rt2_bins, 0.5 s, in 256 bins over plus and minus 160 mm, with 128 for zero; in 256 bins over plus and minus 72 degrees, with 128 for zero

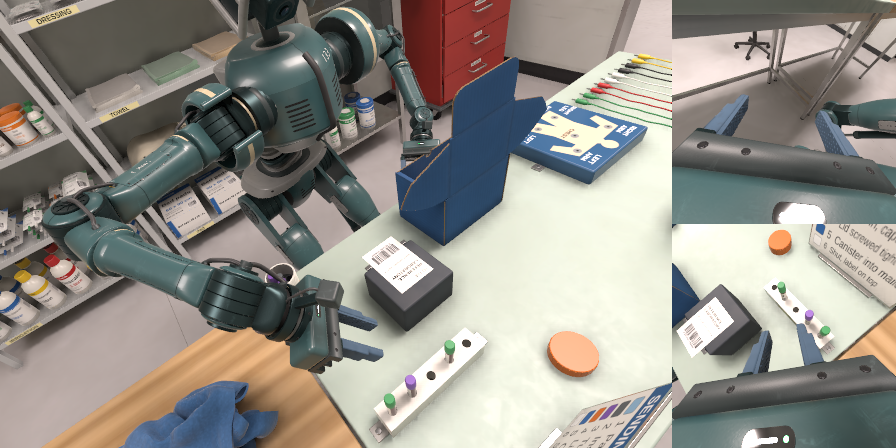R 531 -372 938, 46 47 -75, 71 -70 0, 36. L 266 203 707, 46 -79 -42, -87 -50 0, 94. Base. Camera 723 -526 1414, -56 45 -70, 75 63 -20

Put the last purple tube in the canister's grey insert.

0 169 125 125 129 127 128 172 128 128 128 128 128 128 37 128 128 128
